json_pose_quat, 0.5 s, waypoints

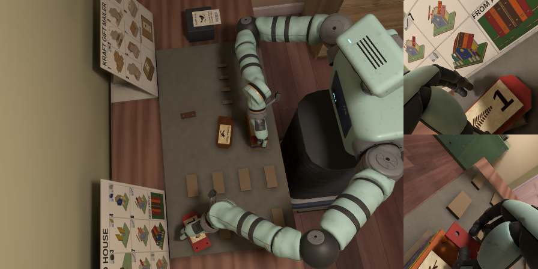R 364 29 84, 0 2 -100, 0 100 2, 11, tips 14 22 91, 15 54 92, 6 38 53. L 629 312 47, 2 1 -100, -95 -32 -2, 70, tips 13 2 104, 18 -80 105, 3 -81 105. Base. Camera 561 431 1248, 1 -36 -93, -99 11 -5
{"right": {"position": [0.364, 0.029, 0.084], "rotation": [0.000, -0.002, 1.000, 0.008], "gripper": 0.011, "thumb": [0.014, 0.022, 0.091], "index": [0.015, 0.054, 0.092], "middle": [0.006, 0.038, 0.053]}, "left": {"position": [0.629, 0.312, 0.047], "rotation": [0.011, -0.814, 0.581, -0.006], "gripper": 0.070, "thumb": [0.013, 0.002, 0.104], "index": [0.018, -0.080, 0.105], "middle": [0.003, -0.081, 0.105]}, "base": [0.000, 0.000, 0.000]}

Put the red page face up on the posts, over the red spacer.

{"right": {"position": [0.364, 0.027, 0.083], "rotation": [-0.005, -0.001, 1.000, 0.008], "gripper": 0.000, "thumb": [0.014, 0.025, 0.089], "index": [0.015, 0.049, 0.090]}, "left": {"position": [0.629, 0.310, 0.046], "thumb": [0.013, 0.003, 0.104], "index": [0.018, -0.081, 0.105]}}
